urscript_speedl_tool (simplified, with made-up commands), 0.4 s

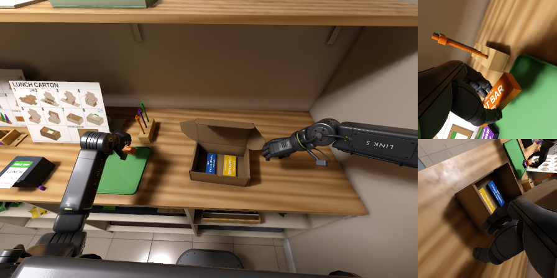R 252 500 325, 15 95 26, -99 15 2, 32, tips 12 17 104, 18 62 106, 4 62 106, -10 62 102, -23 64 92. L -374 550 412, -34 93 10, -26 0 -97, 27, tips 12 -16 105, 18 -55 107, 4 -57 105, -11 -49 102, -23 -50 92. Base. Head 3 50. Camera 632, 0 77 64, 100 0 0

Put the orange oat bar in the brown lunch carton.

right: speedl(in_tool([0.000, -0.001, 0.000, 0.00, 0.00, 0.00]), a=5)
right: rq_move(154)
right: set_thumb([0.000, 0.000, 0.000])
right: set_index([0.000, 0.000, 0.000])
right: set_middle([0.000, 0.000, 0.000])
right: set_ring([0.000, 0.000, 0.000])
right: set_little([0.000, 0.000, 0.000])
left: speedl(in_tool([0.195, -0.021, -0.112, 0.22, 0.01, 0.62]), a=5)
left: rq_move(216)
left: set_thumb([0.000, -0.002, -0.001])
left: set_index([0.000, 0.000, 0.000])
left: set_middle([0.000, 0.000, 0.000])
left: set_ring([0.000, 0.000, 0.000])
left: set_little([0.000, 0.000, 0.000])
set_base([0.000, 0.000, 0.000])
set_head([0.00, 0.00])
